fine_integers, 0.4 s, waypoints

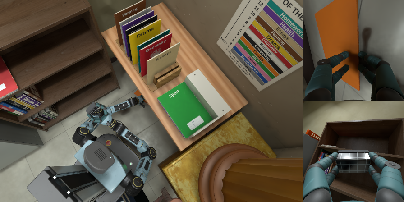R 250 267 605, -9 82 57, 98 -4 21, 67, tips 19 -42 132, 19 41 132, -19 41 132, -19 -42 132. L 648 210 24, 57 -4 -82, -82 5 -57, 21, tips 19 19 131, 19 -18 131, -19 -18 131, -19 18 131. Base. Camera 239 -181 1724, 25 18 -95, 65 -76 3
25044,26687,60537,-6111,-8976,-15674,6693,1854,-4165,13155,1857,4148,13191,-1857,4128,13186,-1857,-4177,13191,64843,21015,2371,-18254,19421,-6032,2055,1867,1889,13103,1857,-1785,13124,-1857,-1792,13081,-1857,1829,13143,0,0,0

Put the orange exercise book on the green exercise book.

25068,26697,60534,-6112,-8973,-15676,5216,1857,-2295,13009,1757,1070,12685,-1957,1028,12586,-1957,-1079,12596,64662,21258,2723,-18211,19406,-6064,2200,1853,2000,13149,1857,-1824,13132,-1857,-1860,13093,-1857,2094,13273,5,-4,-2
